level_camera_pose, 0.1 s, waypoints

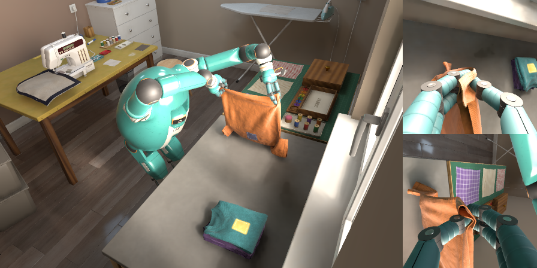R 73 743 1284, 39 64 66, 30 -77 57, 0, tips 0 -5 145, 12 4 148, -12 3 147. L 307 741 1150, 25 82 -52, -55 -33 -77, 0, tips 0 7 146, 12 -5 148, -12 -3 147. Base. Camera 1066, -3 62 78, 100 5 0
R518686571539564566530423557000t500500500i500500500m500500500 L577685537525582448445467423000t500500500i500500500m500500500 B500500500

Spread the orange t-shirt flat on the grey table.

R513694563538565566531424557000t500523487i500479489m500482490 L572694529527583451445472421000t500476486i500521489m500519490
